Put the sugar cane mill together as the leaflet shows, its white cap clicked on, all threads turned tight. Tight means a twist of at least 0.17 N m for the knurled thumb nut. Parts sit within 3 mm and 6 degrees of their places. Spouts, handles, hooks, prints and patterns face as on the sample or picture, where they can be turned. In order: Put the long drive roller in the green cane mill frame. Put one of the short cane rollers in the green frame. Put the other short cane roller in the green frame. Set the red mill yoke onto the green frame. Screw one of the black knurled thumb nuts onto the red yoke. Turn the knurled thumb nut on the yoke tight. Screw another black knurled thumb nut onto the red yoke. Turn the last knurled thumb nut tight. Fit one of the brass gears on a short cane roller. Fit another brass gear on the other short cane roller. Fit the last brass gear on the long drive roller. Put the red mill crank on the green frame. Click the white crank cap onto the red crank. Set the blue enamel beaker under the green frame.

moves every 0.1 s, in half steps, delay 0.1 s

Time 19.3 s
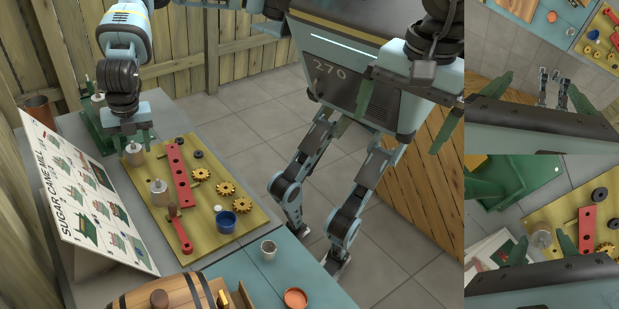C543 R441654416500600500596499529057e451573489 L564586355500600500428500569110e630553323

hold
hold
R500500498500500500460
R500500500500500500460
R500500500500500500460
R500500500500500500460
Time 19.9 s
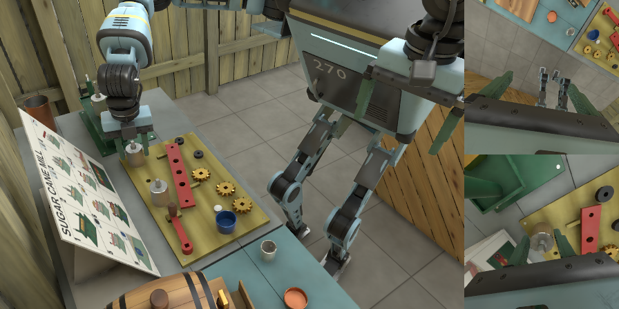C543 R441656416500600500596500529041e451574488 L564586355500600500428500569110e630553323

hold
hold
R500482500
R500462500e501476506
R500428500
R497402506
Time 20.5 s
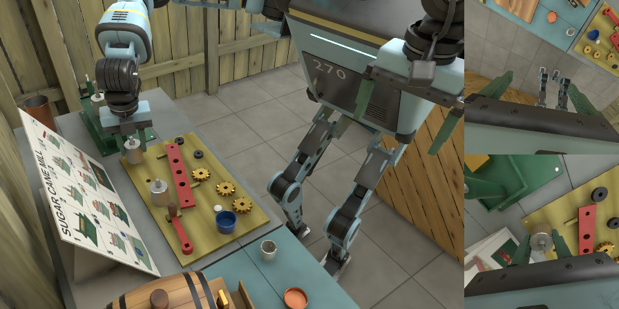C543 R441651417501600500596499529040e451572489 L564586354500600500428500569110e630553323

R486394519498496500500
R474402538500494500500
R463414553500492500500
R453424564500490500500e511480553
R447438573500488500500e512488558
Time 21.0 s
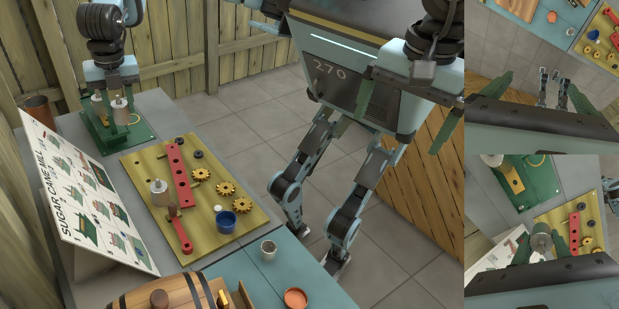C543 R434626426501600500594500534040e453564499 L564586354500600500428500569110e630553323

R442450579500488500500e513496556
R440464582500488500500
R439472584500486500500
R437478586502486500500
R437480584502488502500
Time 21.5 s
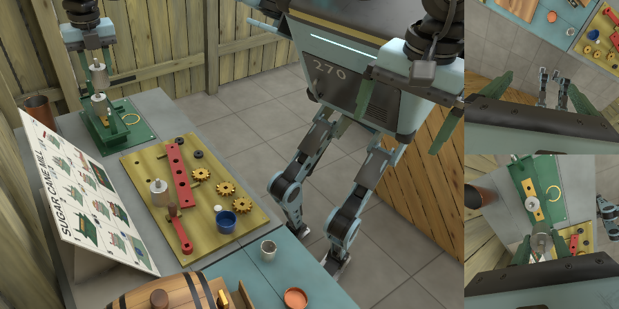C543 R418615448501600499589499545040e456564514 L564586355500600500428500569110e630553323

R442494577500488502500
R449512567500490500500
R468546543500494500500
R486570519500496500500
R498564504
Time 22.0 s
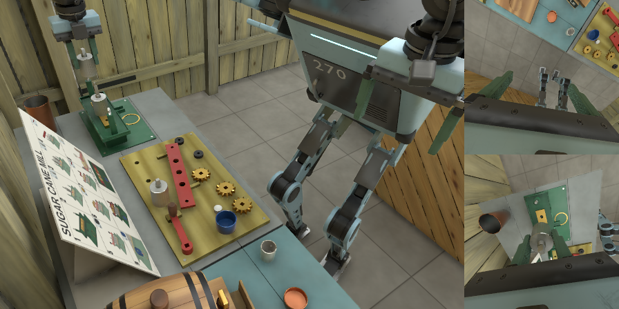C543 R405621465501600500585499553040e458568521 L564586355500600500428500569110e630553323

R500544500
R500520498
hold
hold
R502496500
R502498500
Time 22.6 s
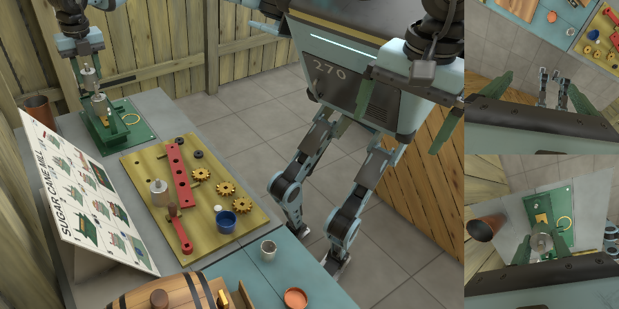C543 R405630465501600500585499553040e458571522 L564586355500600500428500569110e630553323

R502508500502500502500
R502522500
R502540500
R500550500
R500540500
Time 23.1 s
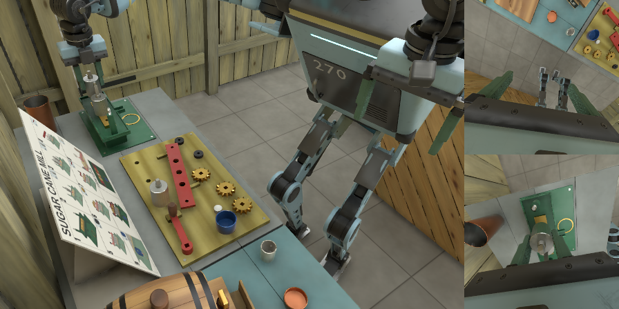C543 R406637465500600501585499553040e458573522 L564586355500600500428500569110e630553323

R500524500
R502512500
R500508500
R500510500
R500510500
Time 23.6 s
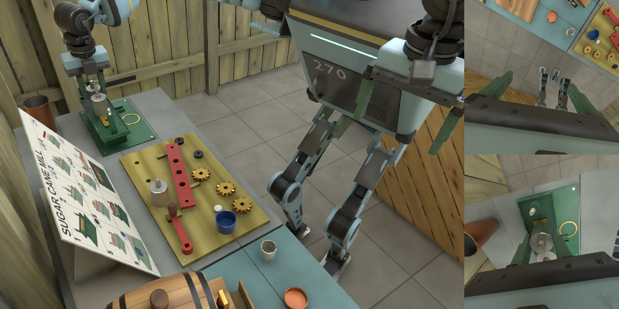C543 R406643465500600501585499553040e457575521 L564586355500600500428500569110e630553323

R500504500
hold
hold
R500502500500500500514
hold
hold
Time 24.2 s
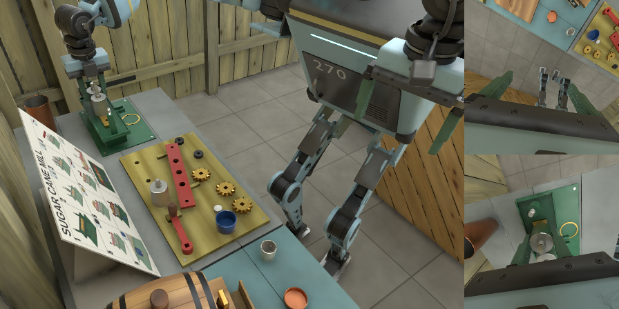C543 R406644465500600500585499553047e457575521 L564586355500600500428500569110e630553323

hold
hold
hold
R500482500
R502464498500500500517
R509450487500502500500
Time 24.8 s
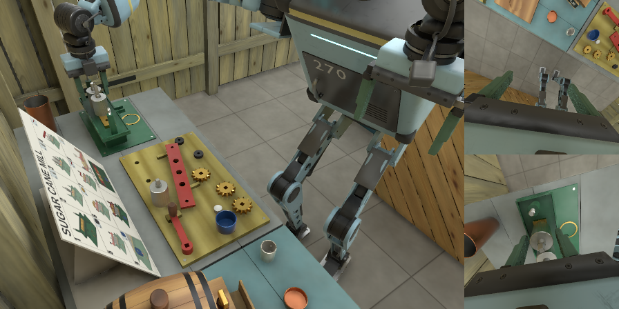C543 R405642465500600500585500553054e457575521 L564586355500600500428500569110e630553323

R519446474
R535466447500504500500e496482483
R552494425500508500500e491484471
R559508413500508500500e486488458
R563510412500508498500e486490454
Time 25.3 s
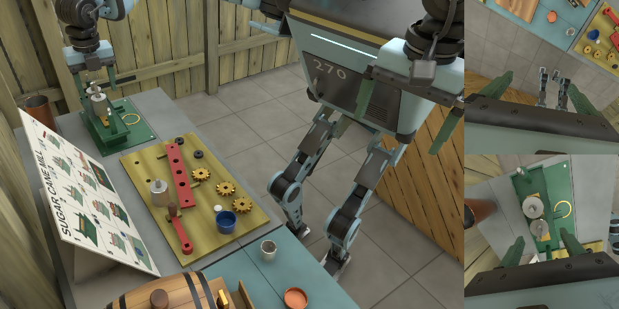C543 R415634452500600501587500549071e456571518 L564586355500600500428500569110e630553323

R563508410500508500500
R561506410500508500500
R561506410498508500500
R563506410498508500500e491488431
R561504410500508500500e494486423
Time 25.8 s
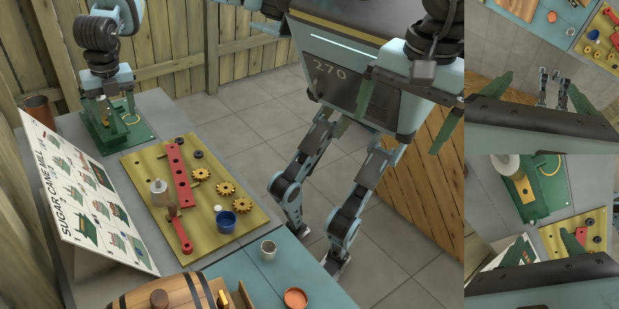C543 R432636427500600500591500542071e452569503 L564586355500600500428500569110e630553323

R561504410500508500500e498488423
R561506412498508500500
R561506410498508500500
R561506410500508498500
R561506412500508500500
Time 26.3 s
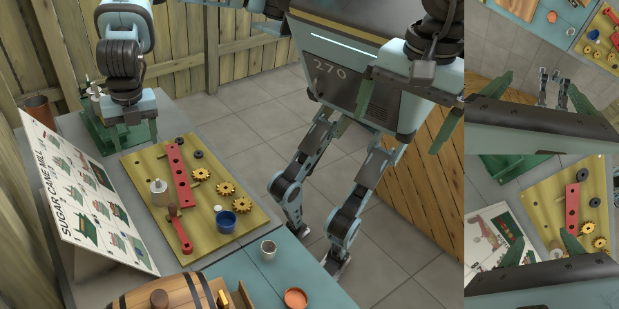C543 R449638402500600500594500535071e452567481 L564586355500600500428500569110e630552323

R556506417498508500500e520496418
R549508429498506500500
R531516455
R514522479500502500500
R503518494
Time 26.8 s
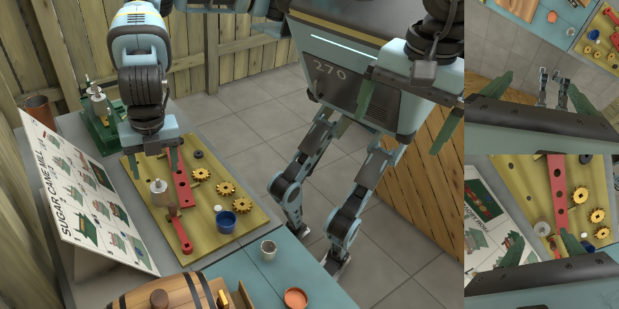C543 R461641384500600500595500530071e457567460 L564586354500600500428500569110e630553323

hold
hold
hold
R500516500498500500486
R500534500498502500500
R500550500500502500500
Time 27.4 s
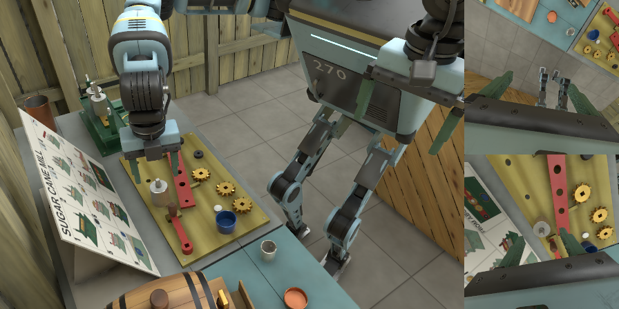C543 R461644384500600500595500530062e457569459 L564586355500600500428500569110e630553323

R500558500
R500548500
R500530500
R500514500
hold
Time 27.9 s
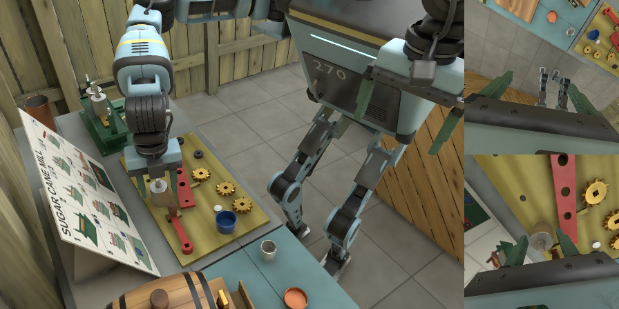C543 R461656384500600500596500529057e457576458 L564586355500600500428500569110e630553323

hold
R500500500500500500460
R500500500500500500460
R500500500500500500460
R500500500500500500460
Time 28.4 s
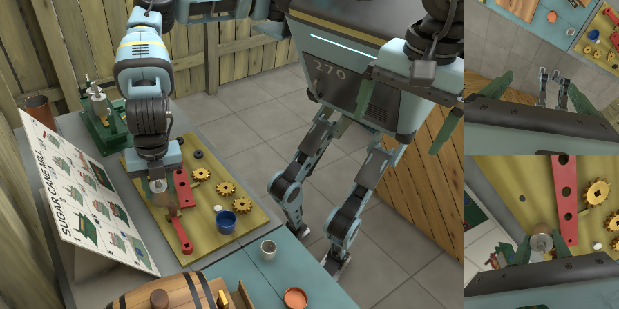C543 R461656384500600500596500529040e457576458 L564586355500600500428500569110e630553323

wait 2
R500484500
R500466500
R500434498
R500412504e501452514 Le498500500
R486408521500498500500e497448532
